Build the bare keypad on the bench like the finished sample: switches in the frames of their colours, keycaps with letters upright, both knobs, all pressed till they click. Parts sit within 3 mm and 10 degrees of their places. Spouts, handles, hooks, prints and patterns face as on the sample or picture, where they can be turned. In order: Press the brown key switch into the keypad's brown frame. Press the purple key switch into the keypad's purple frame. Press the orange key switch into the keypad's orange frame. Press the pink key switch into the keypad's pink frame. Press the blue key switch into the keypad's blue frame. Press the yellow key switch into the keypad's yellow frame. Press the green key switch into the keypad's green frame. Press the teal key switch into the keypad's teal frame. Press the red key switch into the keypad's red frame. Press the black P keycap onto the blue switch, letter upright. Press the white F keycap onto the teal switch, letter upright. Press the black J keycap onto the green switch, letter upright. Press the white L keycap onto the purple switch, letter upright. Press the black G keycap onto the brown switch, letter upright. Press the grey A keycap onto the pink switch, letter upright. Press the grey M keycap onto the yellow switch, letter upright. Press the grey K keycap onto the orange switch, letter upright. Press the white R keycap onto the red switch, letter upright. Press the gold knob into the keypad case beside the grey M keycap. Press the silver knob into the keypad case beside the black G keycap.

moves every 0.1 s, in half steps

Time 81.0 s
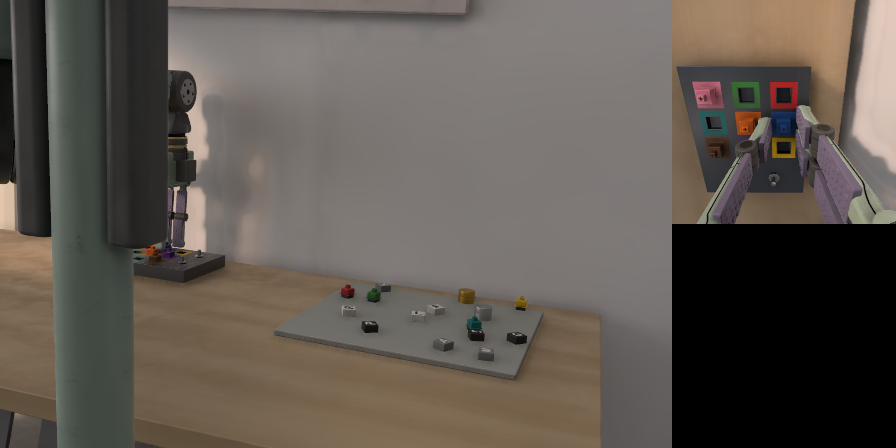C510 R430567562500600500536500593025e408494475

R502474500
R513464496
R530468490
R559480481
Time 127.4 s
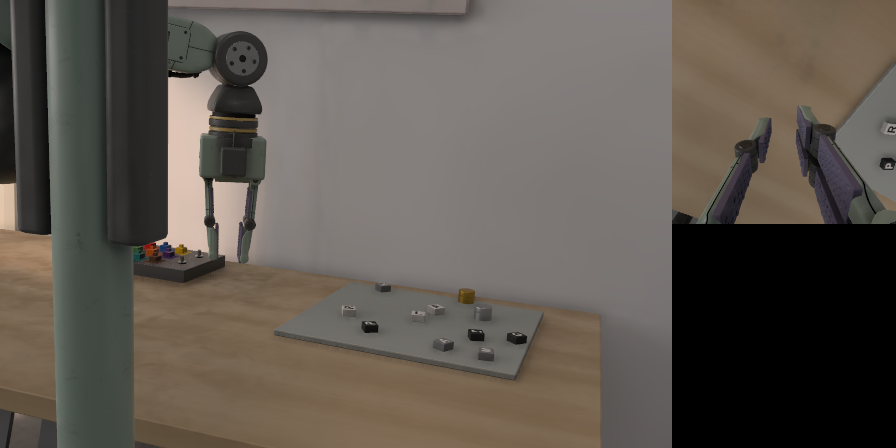C510 R469556495499600500598501518026e385482457

R624524457
R624524457
R624524457
R620522459
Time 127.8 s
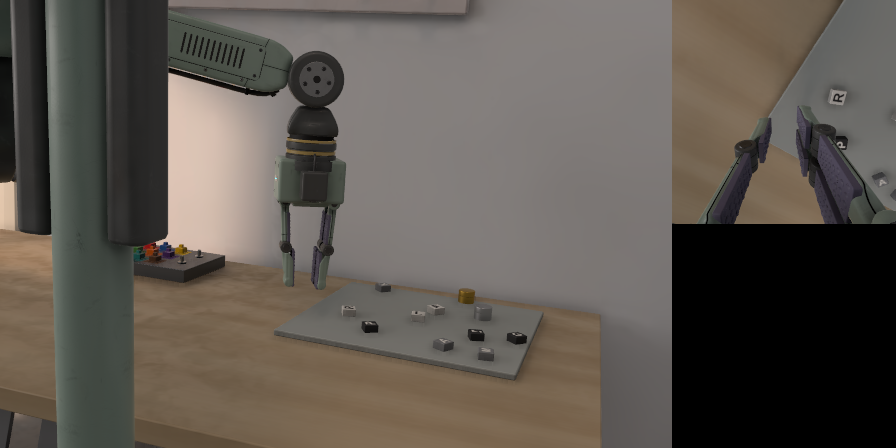C510 R494561486500600500598500519026e404482470

R614522462
R597520468500498498500
R569518476
R540512487
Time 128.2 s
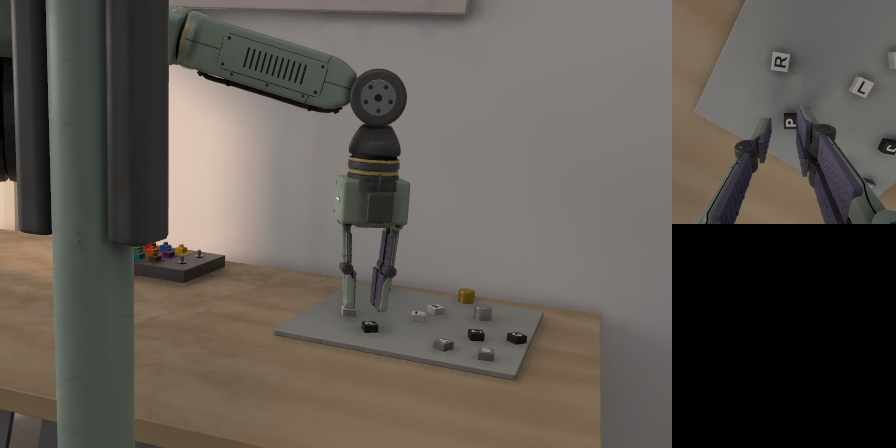C510 R512565480500600500598500520026e423484478

R519508494e517512506
Re504510502
hold
hold
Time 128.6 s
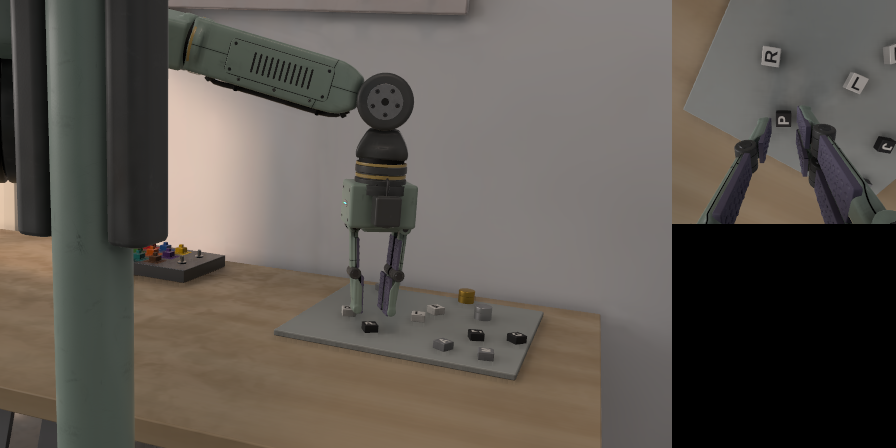C510 R514565479500600500598500520026e425486478

R500500500
R500502500
R500508498
R498514498500502500500
R500520500
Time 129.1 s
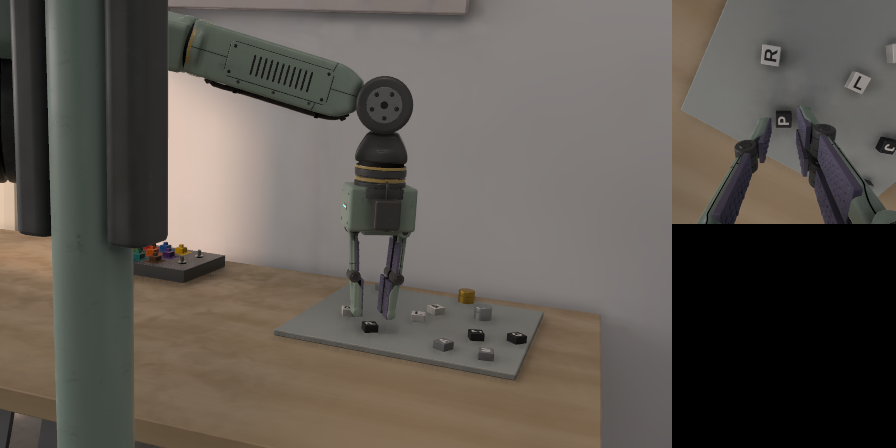C510 R514567479500600500598500519026e425486479

R500524500
R500520500
R500514500
R500506500
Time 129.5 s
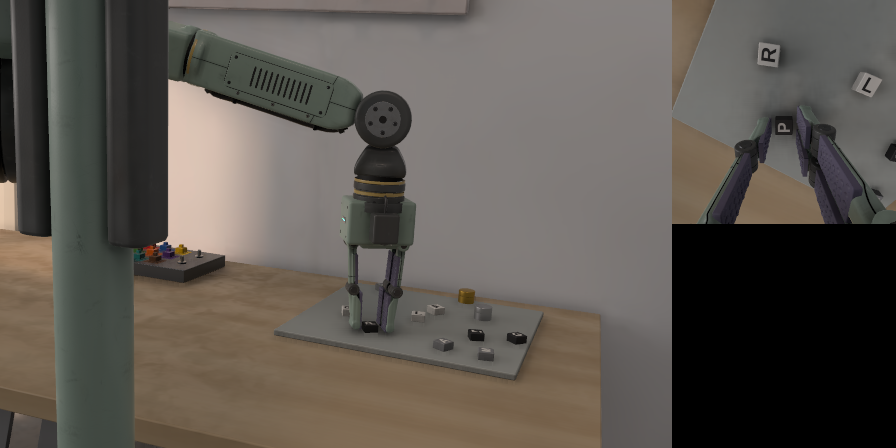C510 R514571479500600500598500519026e426488479

hold
hold
hold
R500500500500500500474
hold
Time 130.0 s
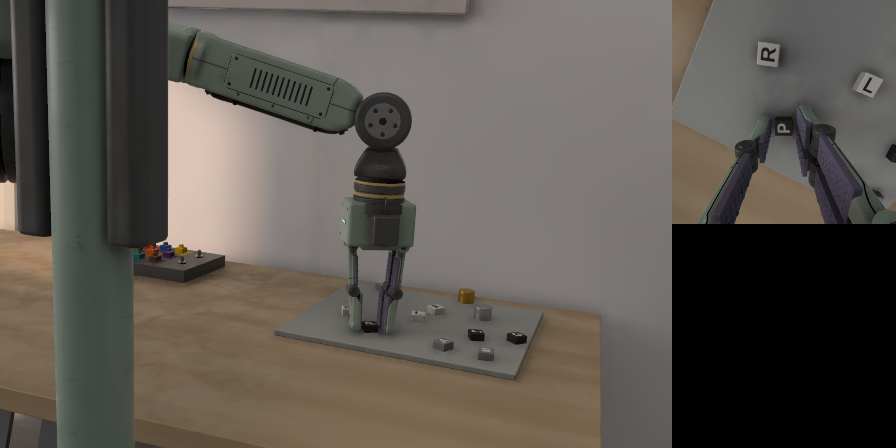C510 R514571479500600500598500519024e426488479

hold
hold
hold
hold
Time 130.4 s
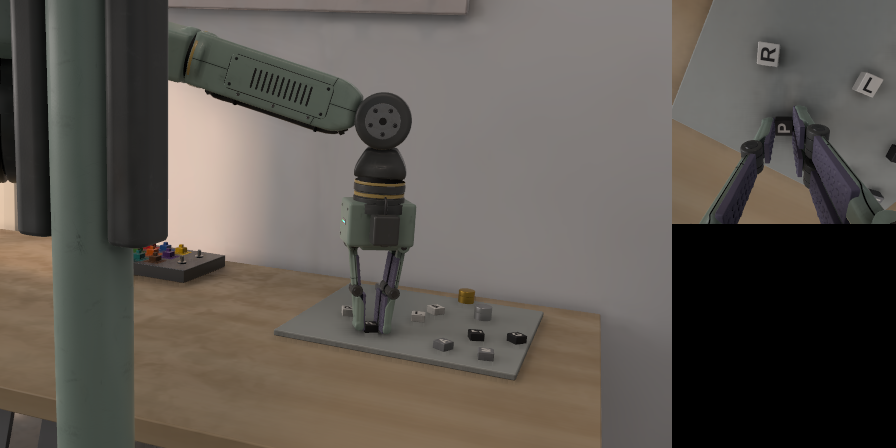C510 R514571479500600500598500519018e426488479

hold
hold
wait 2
R500486500
R498470502
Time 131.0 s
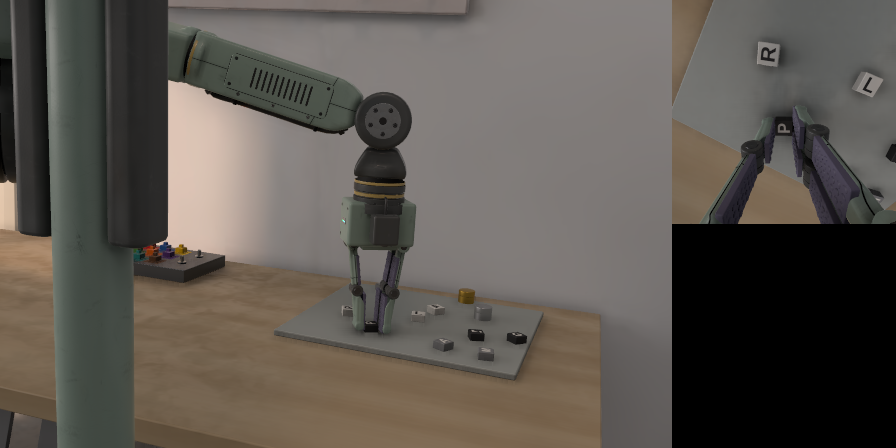C510 R514570479500600500598500519017e426488479

R489456509500506500500
R477452521500516500500
R458464543500532502500
R438484561498546502500
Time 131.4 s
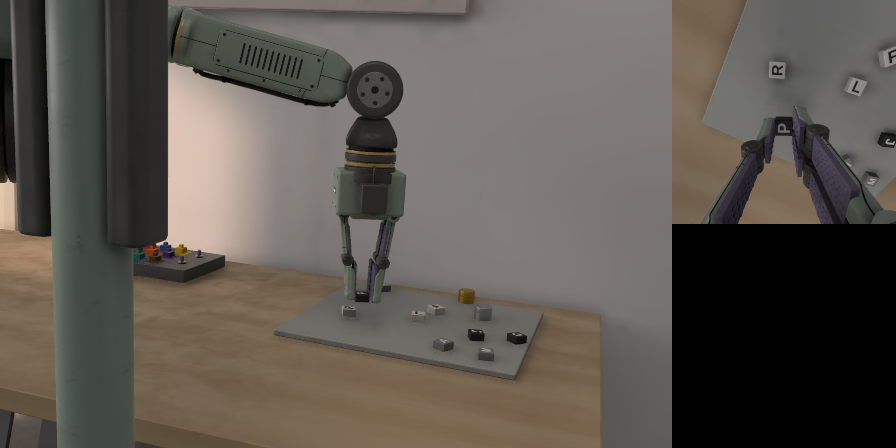C510 R509562484500600500600500508017e420484477

R419498581498558500500
R410500588500564500500
R406500595502568500500
R406500595502570500500
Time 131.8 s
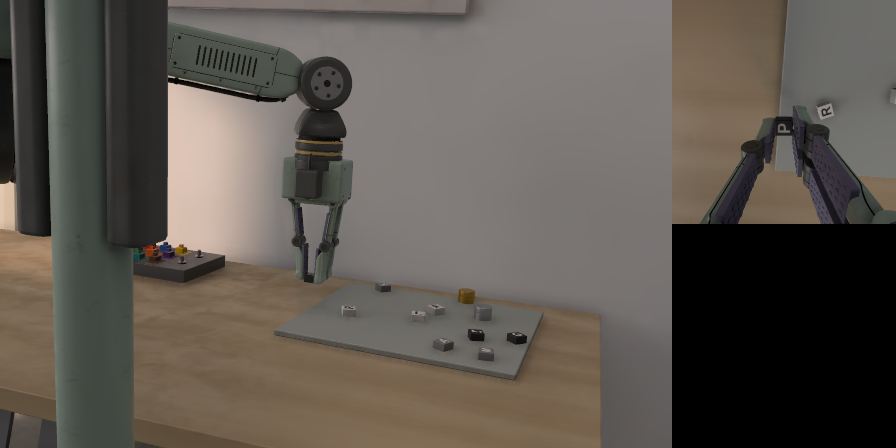C510 R492561501500600500594500465017e406488473

R403502597500572500500
R404500595500572500500
R404500593502572500500
R404500595502572500500
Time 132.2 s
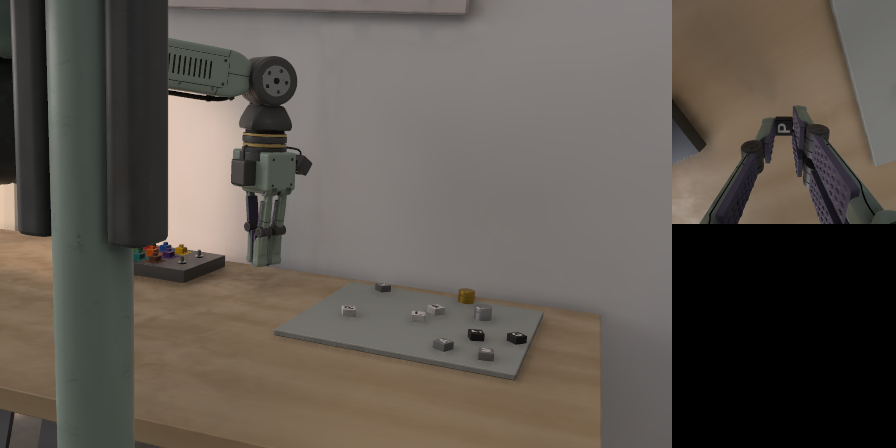C510 R474561518501600499570499428017e398493469

R406502595502572500500
R408500593502570500500
R406500593502570500500
R406500595502572500500
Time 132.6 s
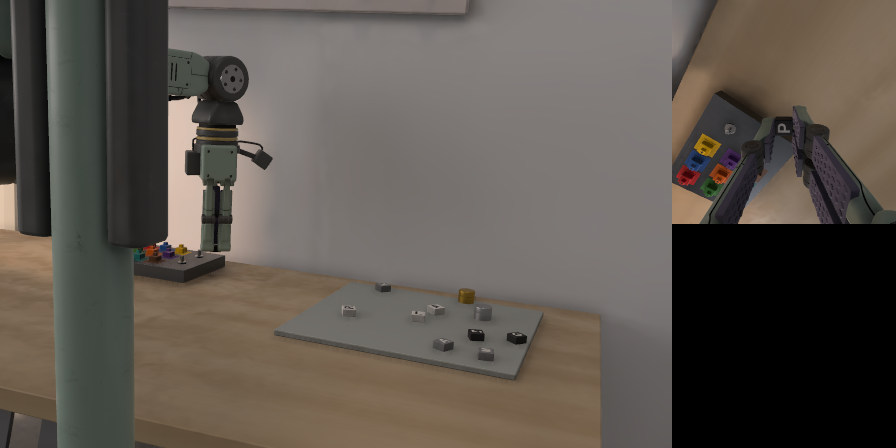C510 R452561540501600499521499402017e396497469

R408502593502570502500
R414502588502566502500
R428504574504556500500
R449508554504542500500
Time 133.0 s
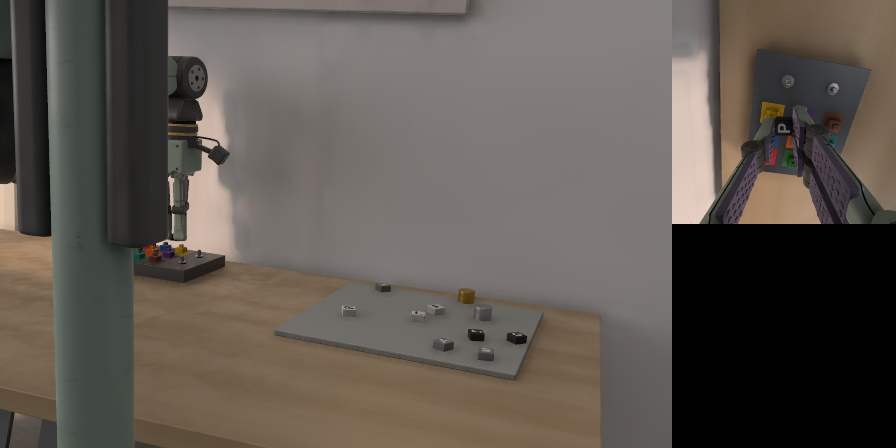C510 R434562557501600499476499403017e402501473

R470508533502524502500
R488508517502512502500
R499504506
hold
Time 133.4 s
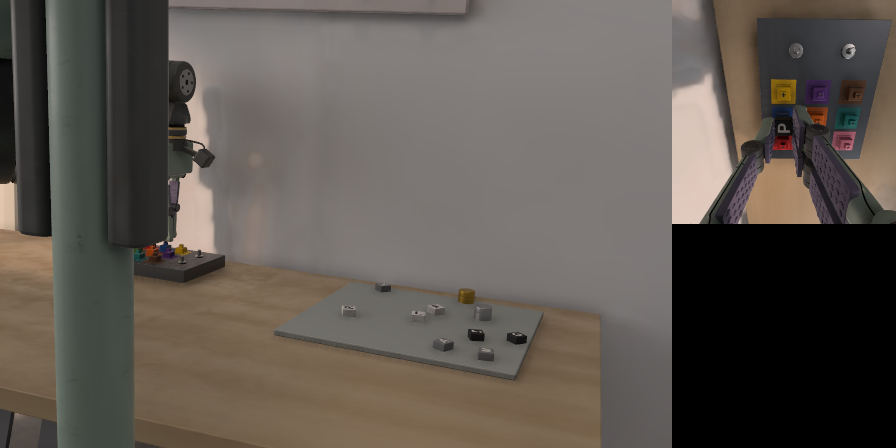C510 R430563562500600500465500406017e405502475

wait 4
R502500500
hold
hold
hold
R500502500
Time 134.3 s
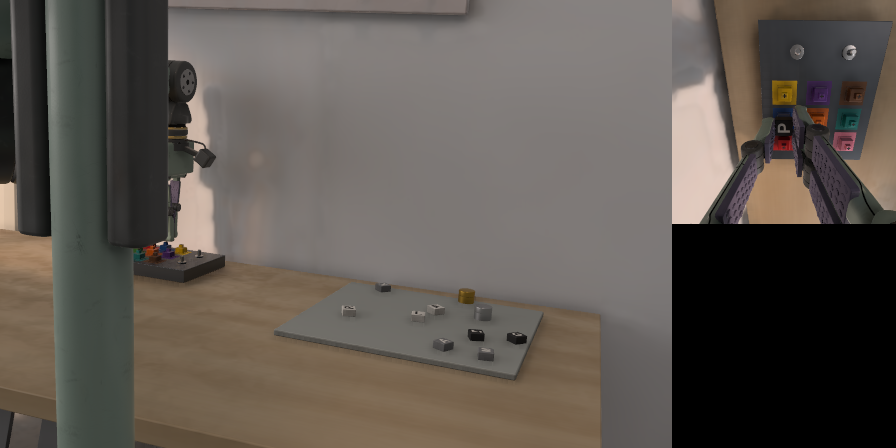C510 R430563562500600500465500406017e405502475

R500504500
R500506500
R500508500
R500510500
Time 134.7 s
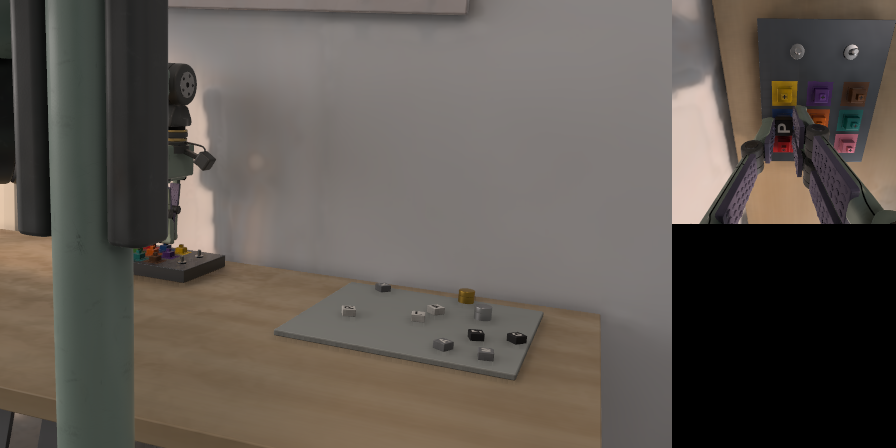C510 R430565562500600500465500406017e405502475

R500512500
hold
hold
R500514500
R500518500
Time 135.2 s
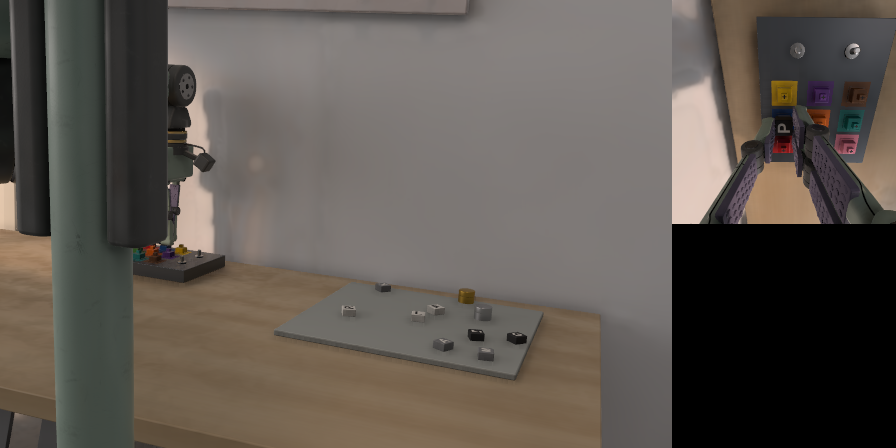C510 R430565562500600501465501406017e405503475

R500524500
R502530500
hold
R502530500
hold
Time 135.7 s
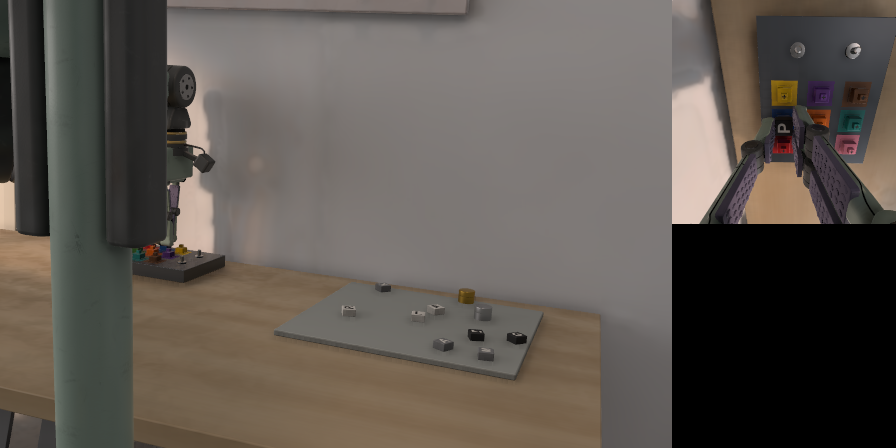C510 R430565562500600501465501406017e405503475

hold
R502518500
R502510500
R502502500
R502498500
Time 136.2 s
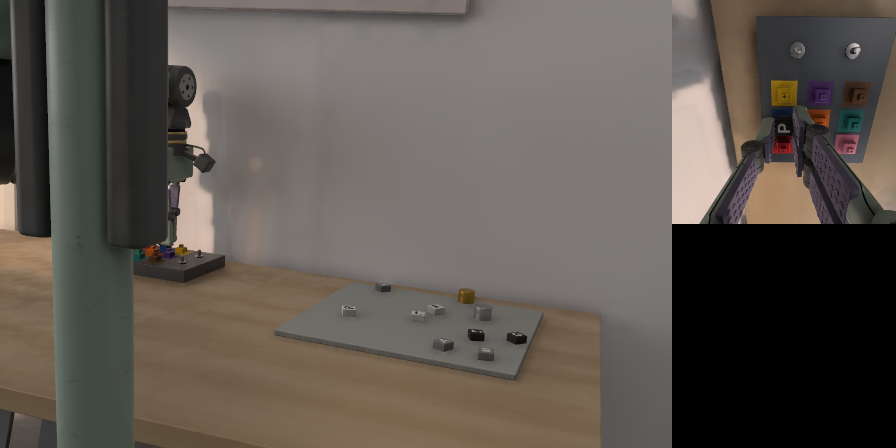C510 R430565562500600500465500406017e405503475

R502496500
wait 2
R502496500500500500510
R502496500500500500508
hold
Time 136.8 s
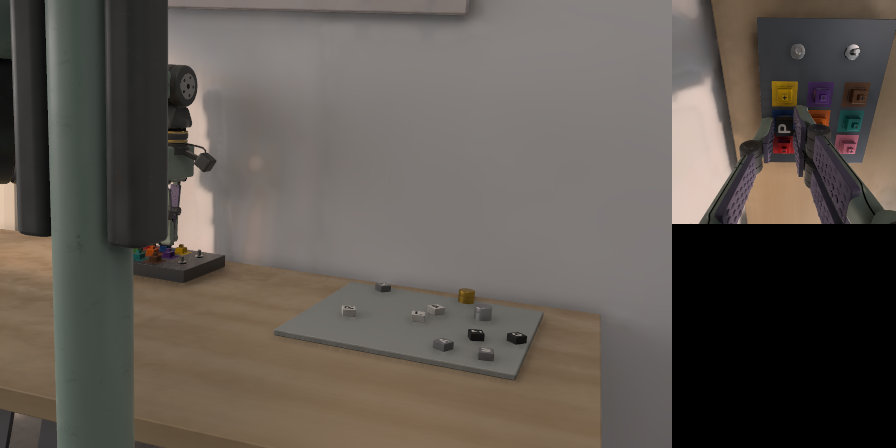C510 R430565562500600500465500406022e406503475

hold
hold
hold
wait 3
R498502500
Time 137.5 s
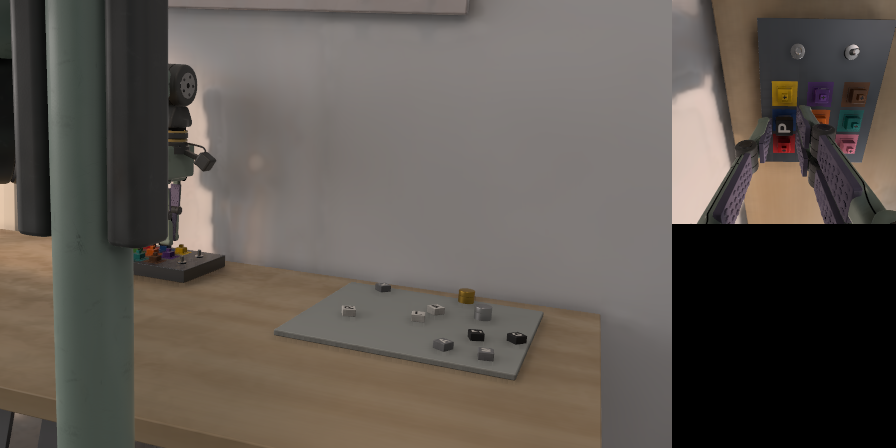C510 R430565562500600500465500406025e406503475

hold
hold
hold
R500486500
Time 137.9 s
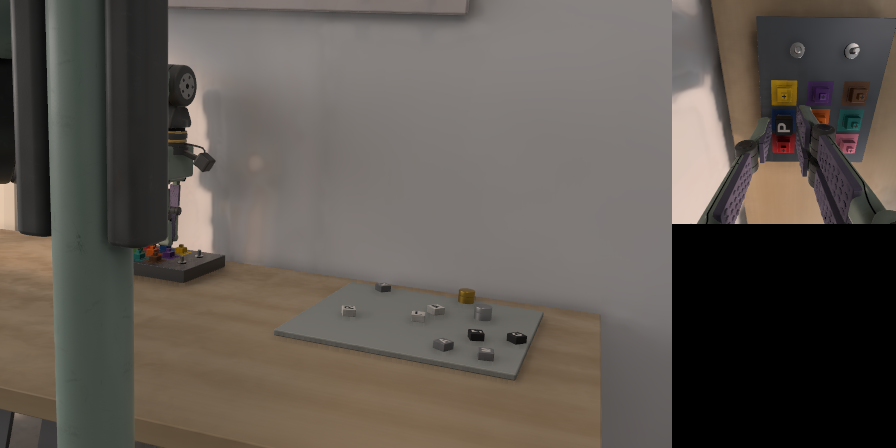C510 R430565562500600500465500406025e405503475

R500472498
R511464493500498500500
R524468485500494500500
R550480474500488500500
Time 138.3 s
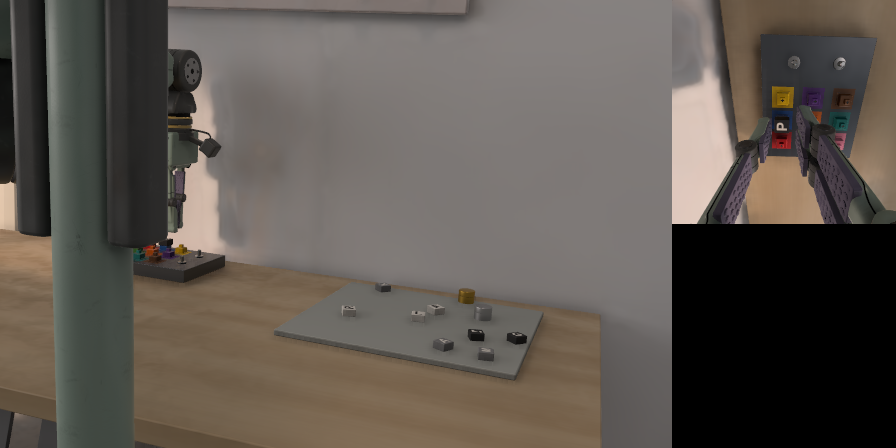C510 R433558560500600500468500405025e405499474

R571492463500484500500
R595500449498480500500
R604502442498476500500
R608500439500474498500
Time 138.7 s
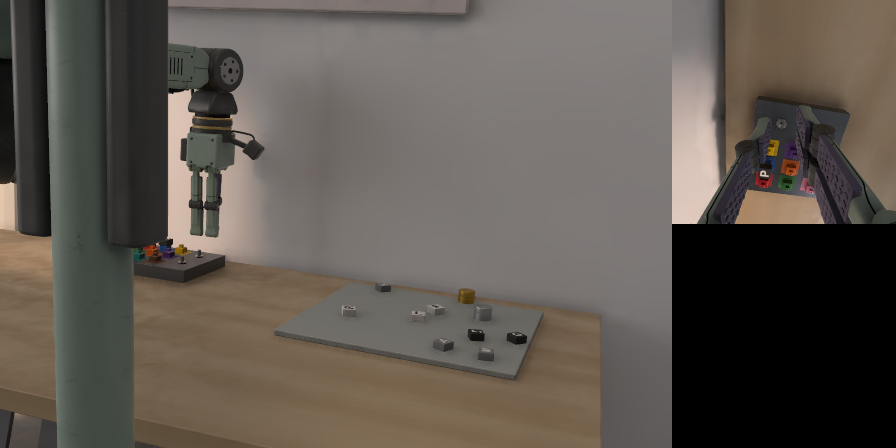C510 R452558550499600500482500402025e404497473

R610500439500474498500
R612500439498474498500
R612500441498474500500
R608500441500474500500
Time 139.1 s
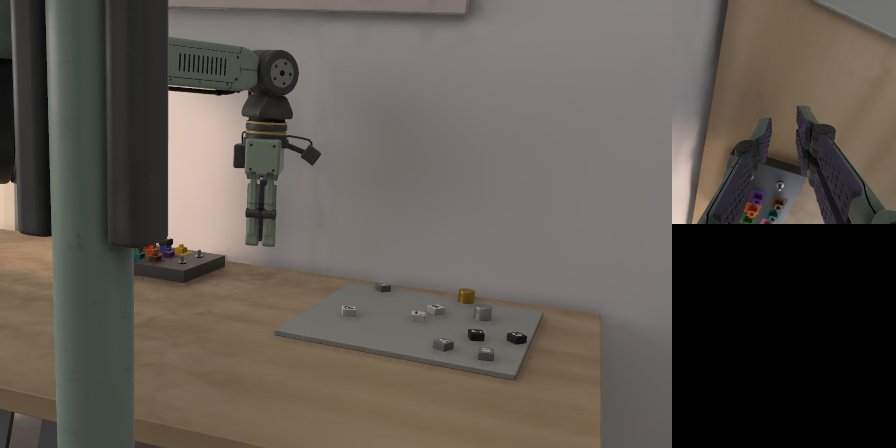C510 R475558537500600500501500400025e408495475

R608500441500474500500
R610500439498474498500
R610500439498474498500
R610500439500474500500e562502518
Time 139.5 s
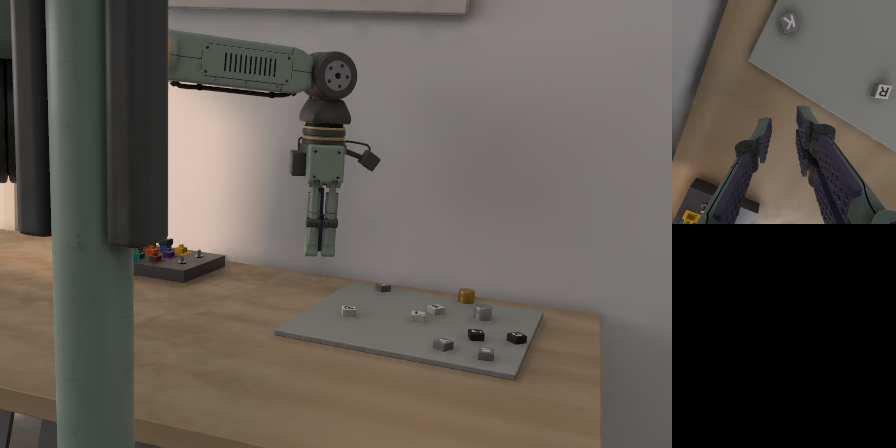C510 R498558525500600500519500402025e418494478

R610500439500474500500e568500517
R612500439500474500500e573498513
R608500441500474500500
R610502441500474498500
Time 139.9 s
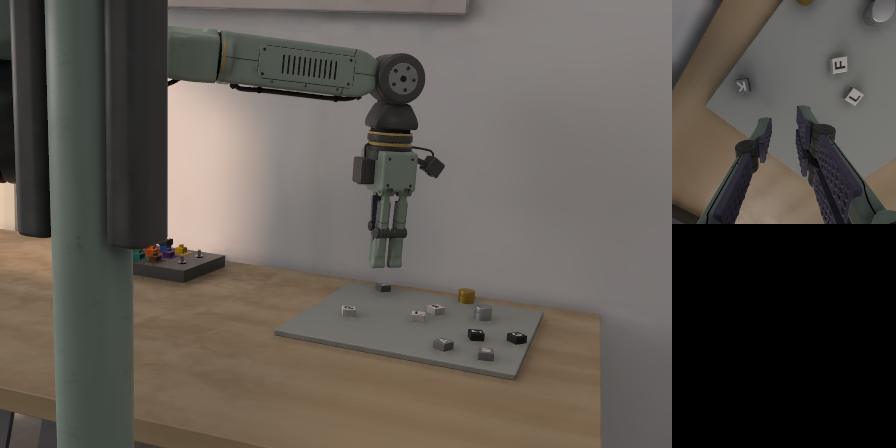C510 R521558512499600500537500407025e434493481

R599508446500476498500
R582522456500480500500
R563534466500484500500
R537536480
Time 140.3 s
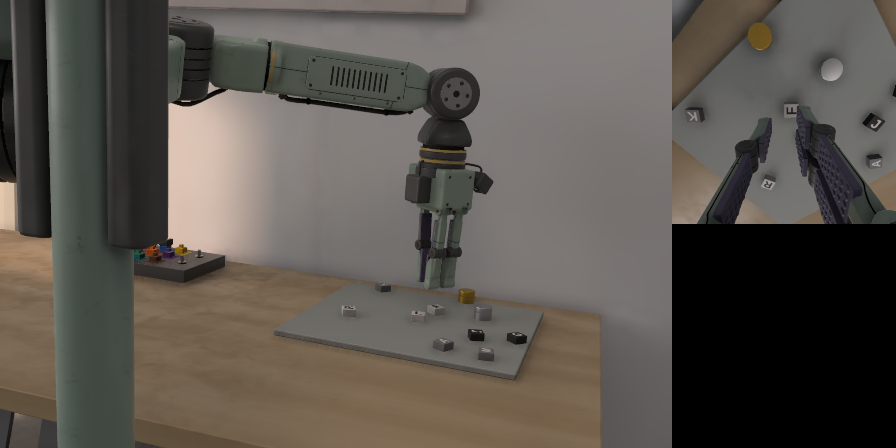C510 R537563503499600500549501413025e448495482

R515528490500496498500
R504514497
hold
R500500500
hold
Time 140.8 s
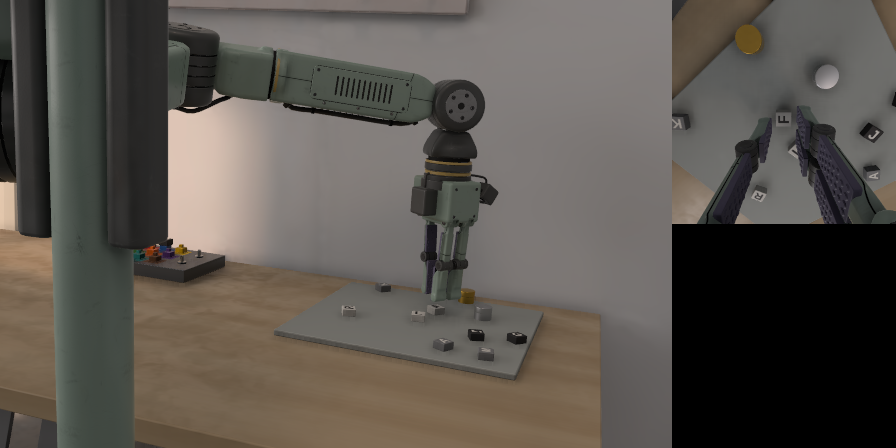C510 R538566503500600500550500413025e450496482

hold
R500506500
R500514500
R500522500
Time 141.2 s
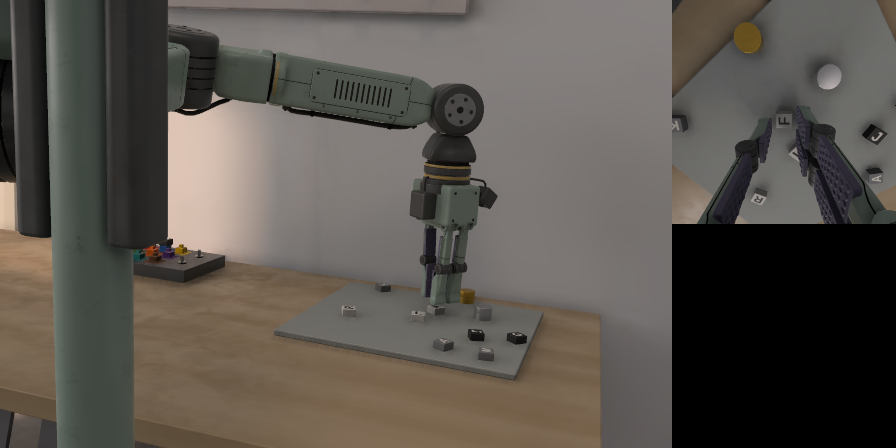C510 R537567503500600500550500413025e450497482

R500524500
R500520500
R500514500
hold
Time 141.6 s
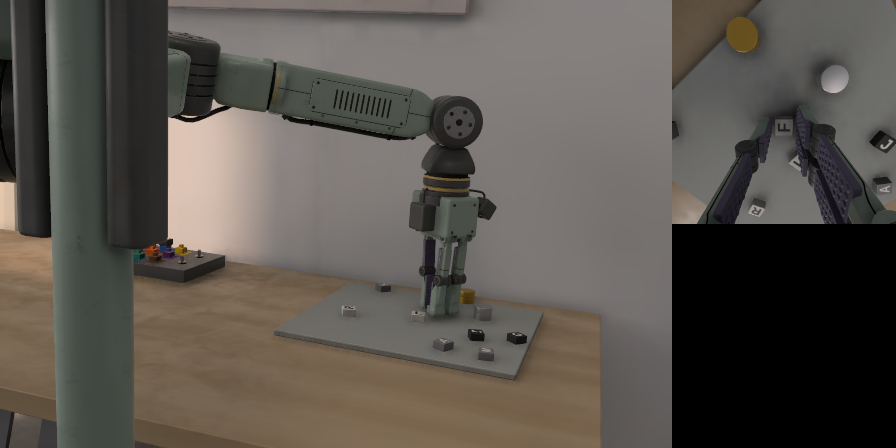C510 R538571503500600500550500413025e450499483

hold
hold
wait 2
R500500500500500500475
hold
